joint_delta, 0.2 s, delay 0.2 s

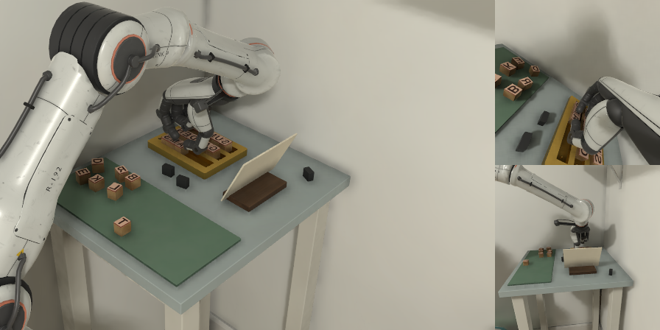R joints 4 38 80 29 76 -127, 706 128 28, 3 13 -99, 22 97 13, 7, tips 25 46 155, 25 87 157, 9 62 104, -14 56 92, -30 56 84. Torso joints 386. Camera -270 -539 769, 74 38 -55, 49 -87 6

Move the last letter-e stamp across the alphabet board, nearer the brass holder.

R495466496485508553503t499496500i499504500m500500502r500501501l501500501
